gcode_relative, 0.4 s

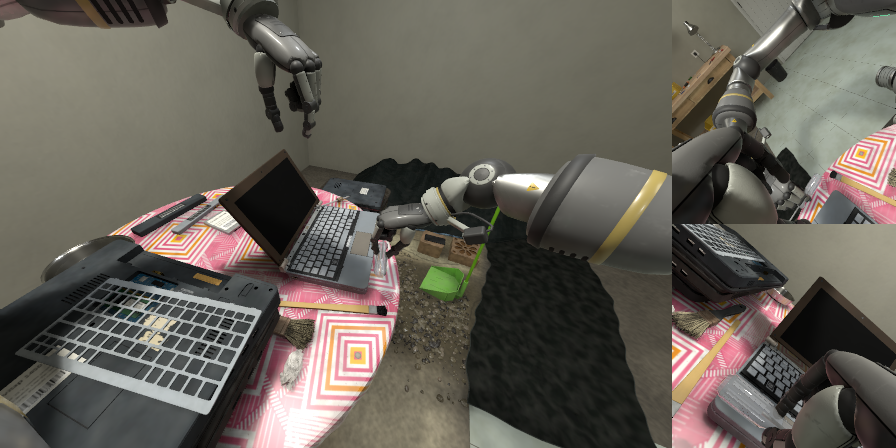R 732 78 79, -9 19 -98, -15 97 20, 3, tips 13 28 104, 13 50 105, 6 38 54, -8 34 48, -18 34 44. L 676 216 307, 0 0 -100, 13 99 0, 22, tips 13 -15 104, 13 -63 105, 5 -37 63, -9 -34 56, -18 -33 50. Camera 412 35 388, 72 32 -62, 40 -91 0

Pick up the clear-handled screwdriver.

T1 G91 G1 X-3.0 Y3.6 Z12.2 A6.7 B10.1 C-8.6 S0.0
T1 M100 (ring) -0.4 0.9 -1.2
T1 M100 (little) -0.2 1.0 0.2
T2 G91 G1 X0.0 Y0.1 Z0.0 A0.0 B0.0 C0.0 S22.2
